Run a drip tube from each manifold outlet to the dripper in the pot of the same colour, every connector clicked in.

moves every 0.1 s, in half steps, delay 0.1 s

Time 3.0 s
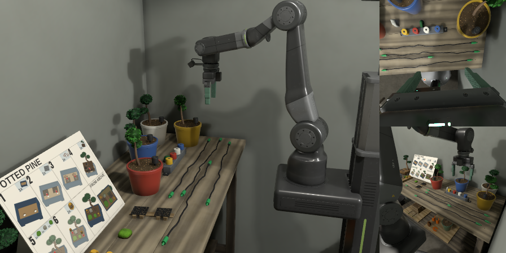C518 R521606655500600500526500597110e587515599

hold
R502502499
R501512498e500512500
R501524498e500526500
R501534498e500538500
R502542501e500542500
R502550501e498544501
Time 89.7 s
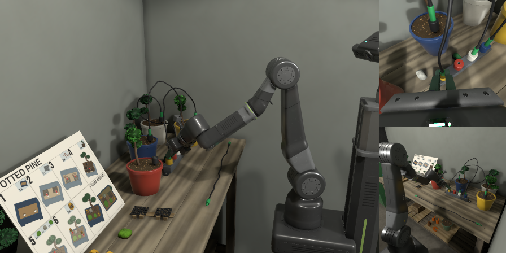C518 R476655620450571550571500570011e579563585

R499542502
R499522502497500495500
R500502500500500500500
R502494501502500501500
R502488501501500502500
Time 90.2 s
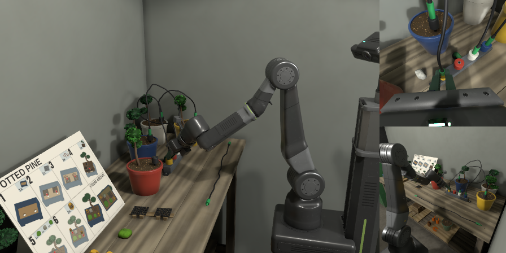C518 R476656620451572550571500570011e580564585

hold
hold
hold
hold
hold
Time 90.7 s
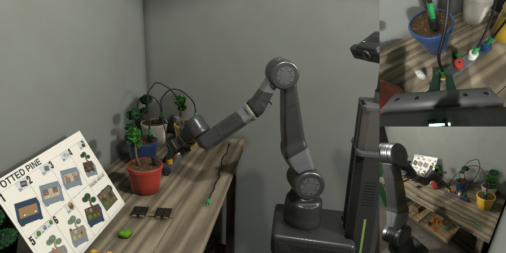C518 R476656620451572549571500570011e580564585

hold
R502486501
hold
hold
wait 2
R502498501500500500500
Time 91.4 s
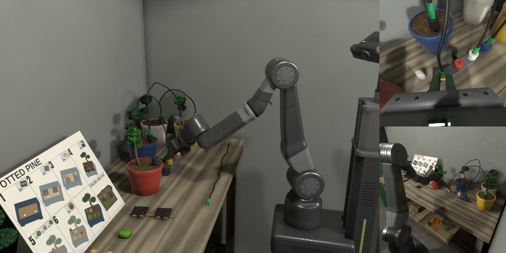C518 R476656620451572549571500570011e580563585

hold
hold
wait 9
R502498501500500500511
hold
hold
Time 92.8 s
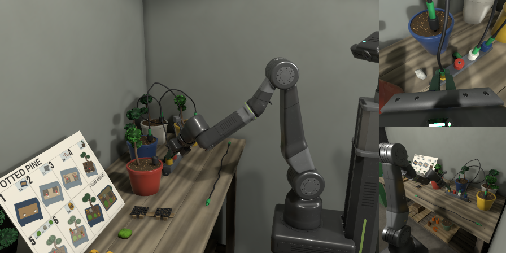C518 R476656620451572549571500571012e580563585

hold
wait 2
R505494495501500502500
R511490490501502502500
R520492480496506501500
R527498470486510498506
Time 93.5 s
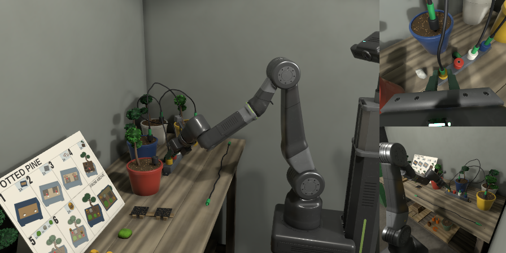C518 R477655619451571550571500570022e581563585

R536500458474514497500
R540502449466520495513
R545502437458526493500
R545502429453528492505
R547502423451528491500
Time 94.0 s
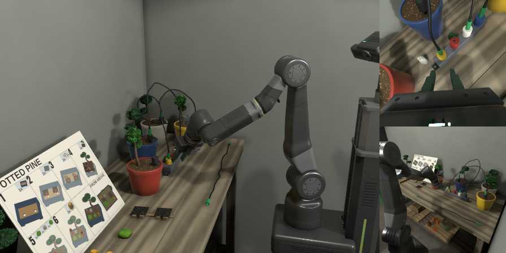C518 R486656607460584537582514556035e589561583

R546502421451528491500
R544500420451530491500
R543498422453530492500
R543498422452528494500
R541498422450530493500
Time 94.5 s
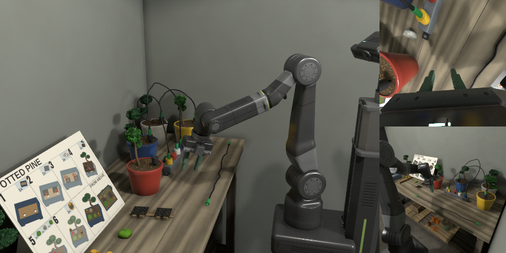C518 R498656586472596505594526522040e598560584

R539498421449530491500
R537500423448530493500
R536502427450530493500
R535502431450530493500
R529504437450530493500
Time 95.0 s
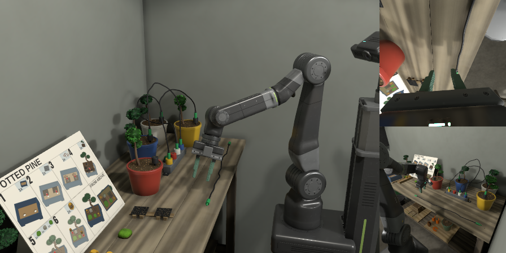C518 R509656564474591468596522484040e606559585

R524508446453528492500
R516510461458524493500
R511510472466520495500
R506508485476514496500
R504506493486508498500
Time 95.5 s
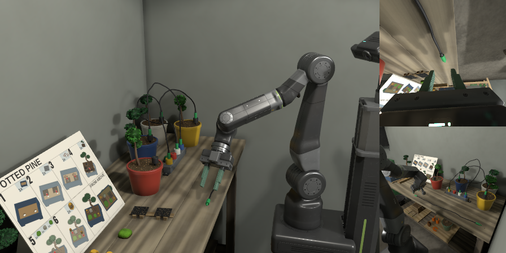C518 R514658551468575442590504456040e609559586

R501504498
R500500500498500499500
R500500500
hold
hold
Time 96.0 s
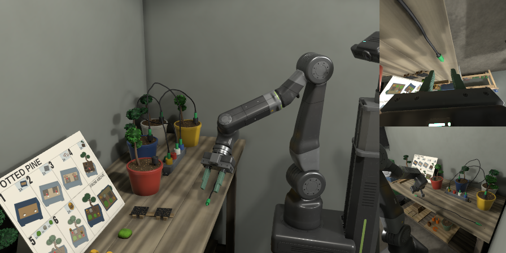C518 R514659550467571438588500453040e608559586

hold
R500504500500496500497
R499508502500490500490
R498516501500480500500
R498522501500472500485
R498526501500472500500
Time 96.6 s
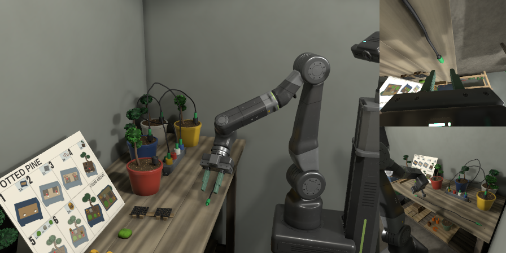C518 R514661550472571436592500460030e604560586

R497528503500476500500
R499528502500484500500
R500526500
R502520501
R501514502500500500500
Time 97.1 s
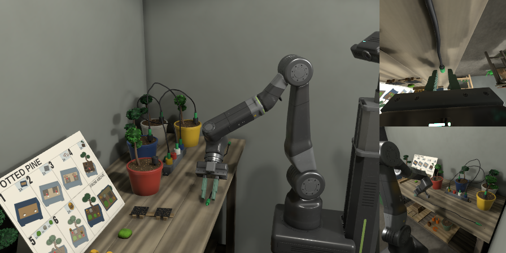C518 R514668550484571431597500477025e591561585

hold
R500502500
R500500500500500500475
hold
hold
hold
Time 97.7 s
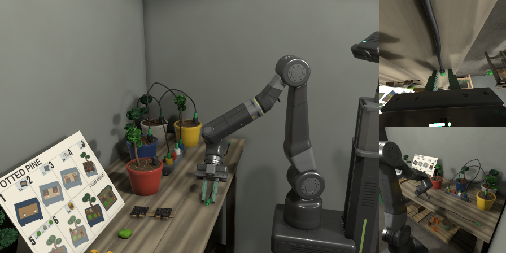C518 R514670550484571431597500477025e589561585

hold
hold
hold
hold
R501496502502498501500
R503492505508496502500
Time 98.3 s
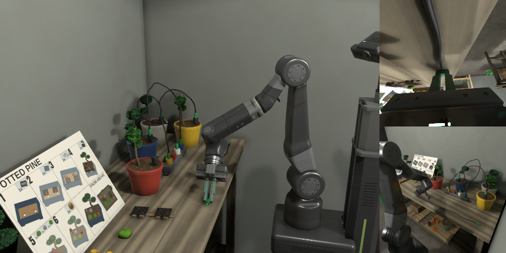C518 R514670550484571431597500477009e589561585

R502482507514494504500
R504472509521490506500
R507462512529484510500
R507456514536482512500
R507452514543480511500
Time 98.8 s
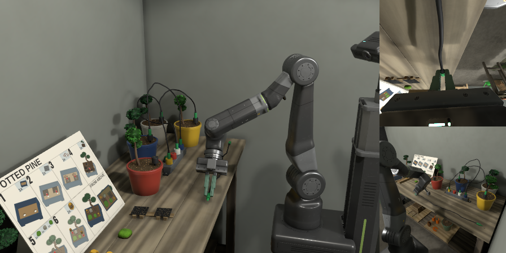C518 R514665552486580442599507486009e597560584

R503448511544478512500
R499446512544476514500
R493444513546476514500
R479446515546478514500
R464446518546478514500
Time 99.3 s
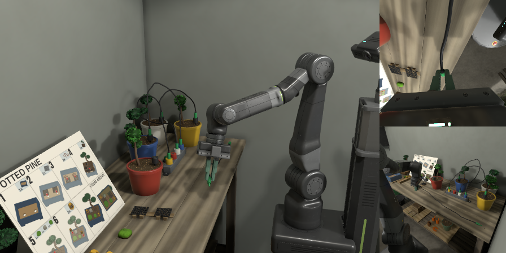C518 R515651556484596476597519512009e608559586

R449448520546478514500
R436450523546478514500
R422452529544478512500
R411452532544478512500
R406456533542478513500
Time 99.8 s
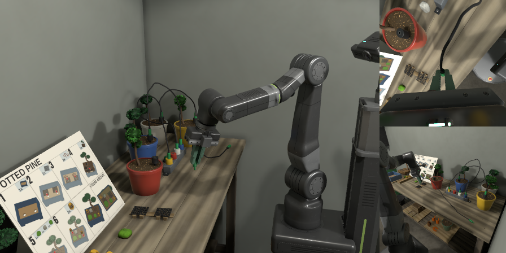C518 R500636562474596513589519541009e601560582

R409462532542478513500
R412466535542480513500
R419472534542480513500
R434478530536482512500
R452486525529484510500
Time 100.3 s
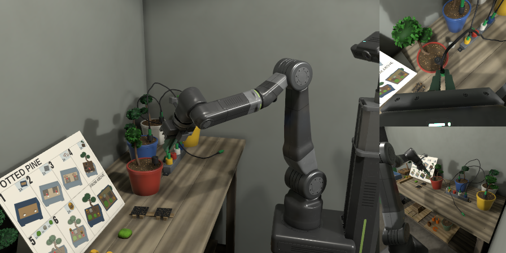C518 R476626570459581542578507563009e585563574

R470492519521488508500
R484498512513494505500
R494498507
R499498504
R501498502500498500500
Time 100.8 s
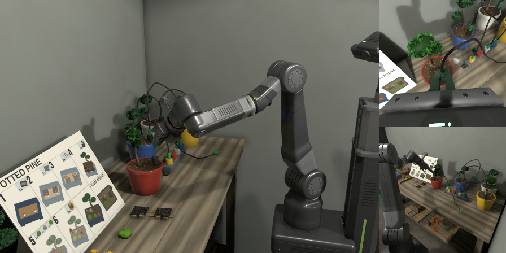C518 R467625575451571551572500570009e581564573

hold
hold
hold
hold
hold
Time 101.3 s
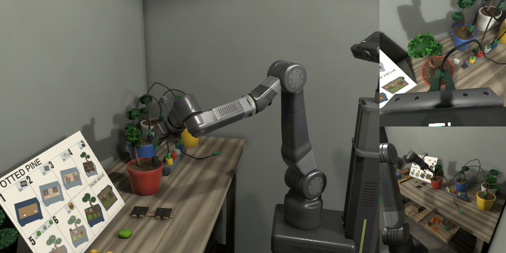C518 R467625575450571550571500571009e581564573

R503498503
hold
hold
R501500502
hold
R499502502
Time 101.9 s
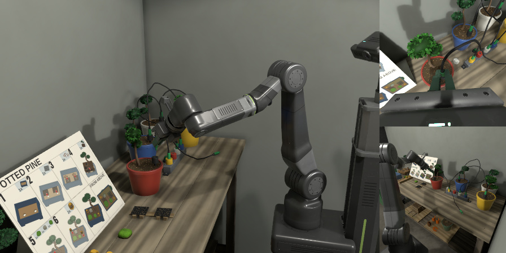C518 R468625575450571550571500570009e581564573

R499506504
R497514505
R496524507500502500500
R497530505
R497528503
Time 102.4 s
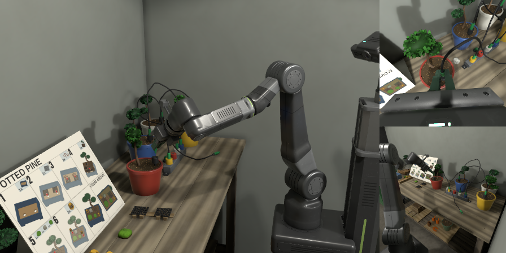C518 R466629576451571551572500570009e580564573

R499524504
R501522502
R502522501498500499500
R501530502495500495500
R499536502494500492500
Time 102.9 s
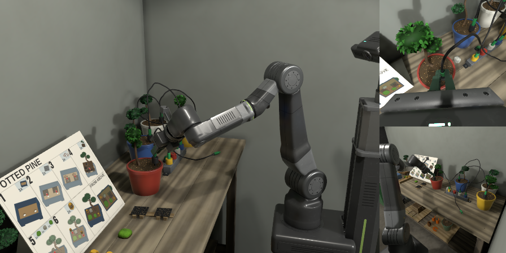C518 R466633576450570551572501570009e578565572

R499544502492500490500
R499550502492500490500
R499550504493500488500
R499546504
hold
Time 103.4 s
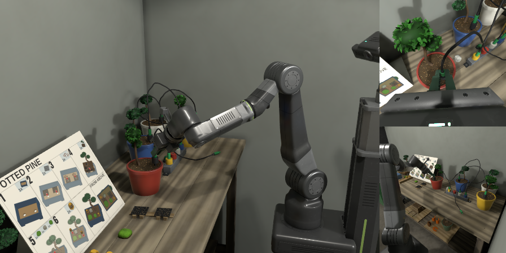C518 R466635576450571549571501570011e577565572

R499536504496502493500
R501516502499502496500
R501504502501500498500
R501498502501500498500
R502494501502500501500
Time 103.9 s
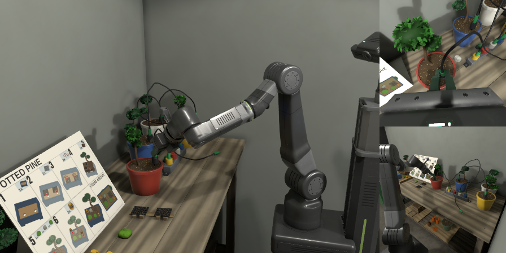C518 R466635576450571550571500570011e578565572

hold
hold
hold
R502498501500500500500
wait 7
R502498501500500500511
hold
hold
hold
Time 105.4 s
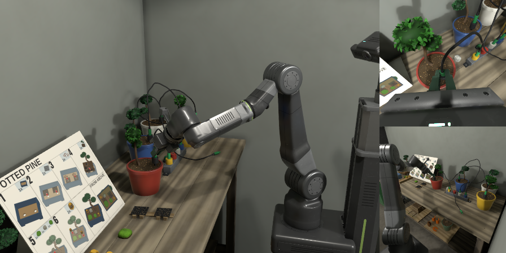C518 R466635576451571550571500570012e578565572

hold
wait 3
R506498500
R512496495501498498500
R521498489500494494500
R532502490500488485505
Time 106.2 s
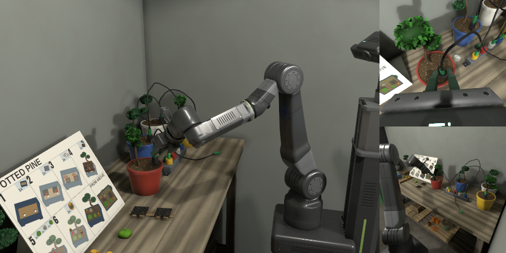C518 R467635575451572550570499571022e578565572

R542508497498482475500
R552510507498476467512
R560514530496470460500
R565518552498468454506
R568522574498468452500
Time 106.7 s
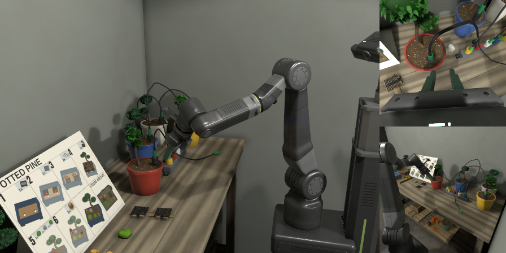C518 R481638578464585539551483584040e586562576

R566522588500468452500
R565522598500470454500
R562522601501472457500
R558520604500474459500
R554520603500476459500
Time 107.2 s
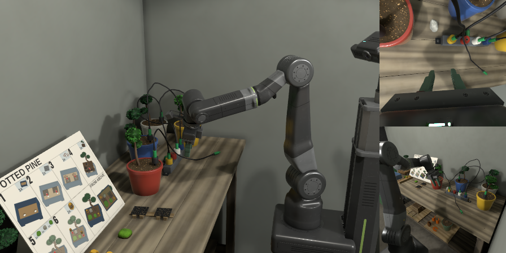C518 R498644602492595532514470594040e590561583

R553520605502474459500
R555520607503472457500
R556520610501472457500
R554522611499472456500
R554522611500470454500
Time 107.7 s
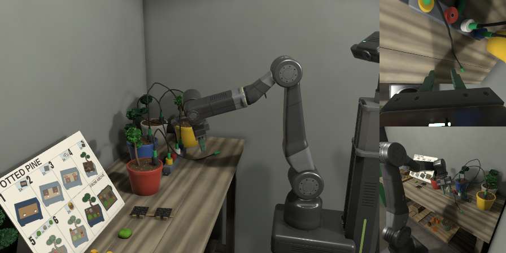C518 R513650631520592532479472594040e584562588

R553524607502468453500
R549524598502468453500
R542524585501468455500
R532522568500472461500
R524518552500476467500
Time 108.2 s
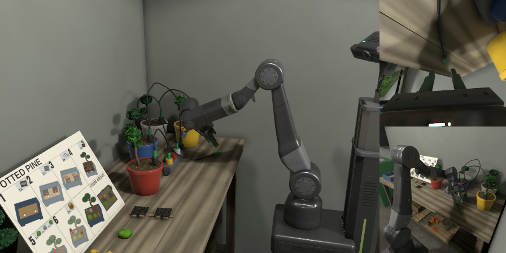C518 R525656656546579540444490583040e572567596

R515514531502484476500
R507508514502490484500
R503502505
hold
hold
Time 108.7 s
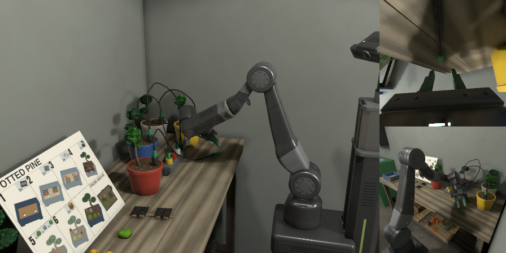C518 R528659662554571546435500576040e565570600

hold
hold
R501500496
hold
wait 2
R502508499500502500493
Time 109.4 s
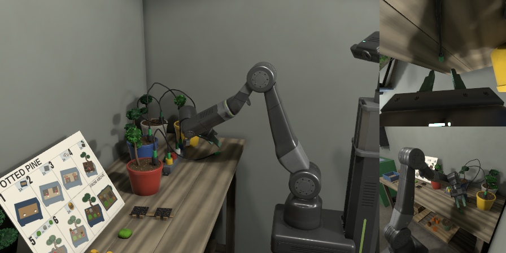C518 R528659662554571546435500576040e565570600

R502520499500504500485
R504530499500508500500
R504536499500508500484
R502536499500506500500
R501528498
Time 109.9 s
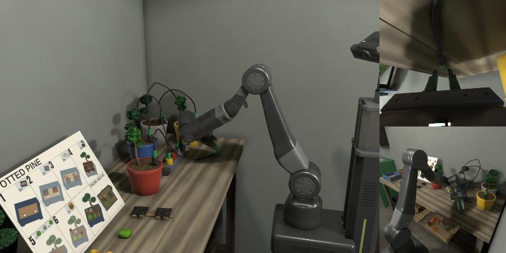C518 R528666662556570543439500579024e561572601

R502518499
R502510499
R502504499
hold
hold
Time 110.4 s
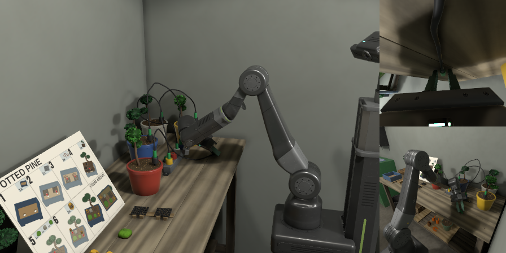C518 R528670662557571543440500580024e559573602

R502500501500500500476
hold
hold
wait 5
R500494500499500504500
R500488500498502508500
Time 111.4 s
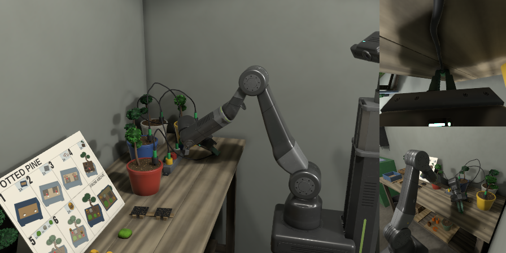C518 R528670662557571543440500580012e559573602

R501478504497504512500
R503470513496506515500
R509458527495508519500
R516446541494508523500
R520436551493510527500
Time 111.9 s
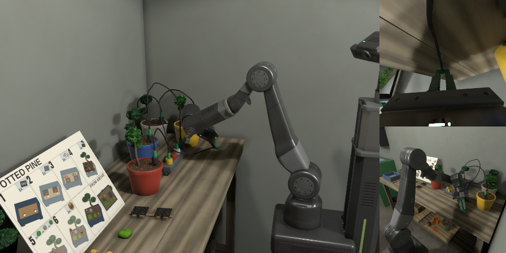C518 R529662666548580537444495583012e566570603

R518430556492512531500
R516426556490514537500
R510426548489514541500
R493436525488516544500
R475448500488518546500
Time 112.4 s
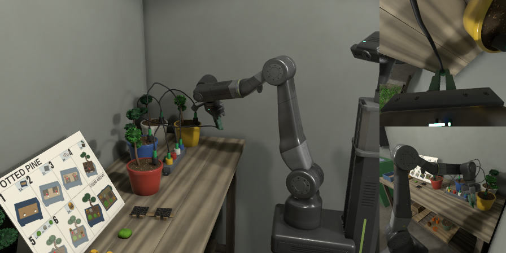C518 R533644680522594524458487590012e582564604

R457466466486518546500
R443482440486516546500
R430494420486516544500
R424500410486516544500
R421508407486516544500
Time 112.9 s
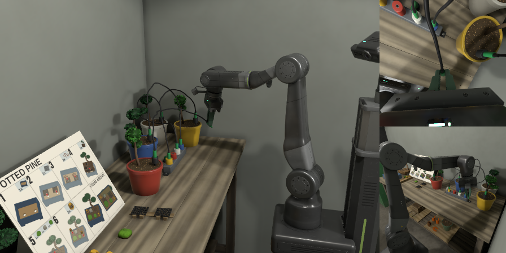C518 R518638667484598512480485597012e592561598

R421510409486516544500
R420512413487514542500
R421514415487514540500
R423518422490514539500
R427520431490512537500
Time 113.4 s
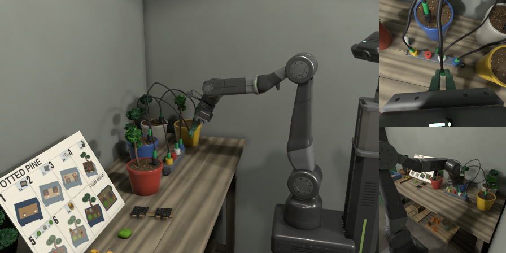C518 R496641644449586507499492600012e598560591

R438518446492510531500
R452514463493510525500
R469510477495506517500
R482506489497504512500
R493504496
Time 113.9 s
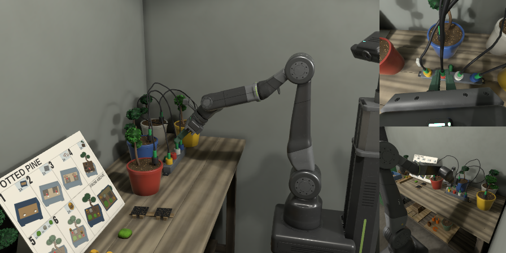C518 R483644633431572507509499600012e597560590

R499502498499500502500
hold
hold
hold
R500498500
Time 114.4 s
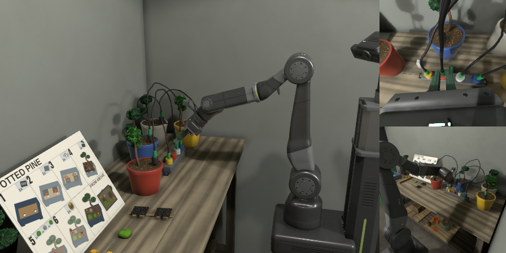C518 R482645633430571507509500600012e596560590

hold
hold
hold
hold
hold
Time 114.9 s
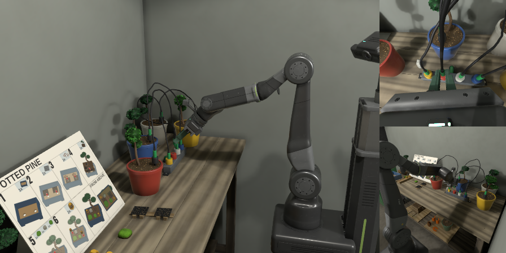C518 R482645633430571507509500600012e596560590

hold
R500504500
R498512501
R494522500
R491528502
R494530500
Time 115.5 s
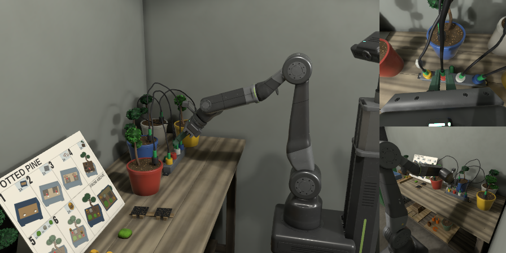C518 R481647633430571507509500600012e594561591

R496526501
R498522499
R500522500
R500524500499500496500
R500530500498500493500
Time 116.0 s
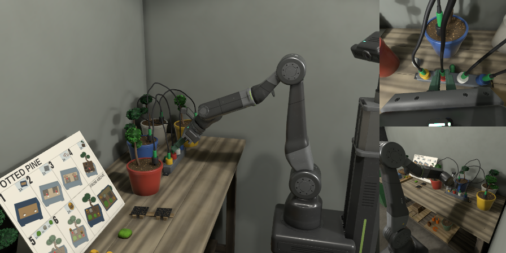C518 R480654633429570507509499600012e590561592

R500536500498500491500
R500538500499500489500
R500542500
R498546499497500487500
hold
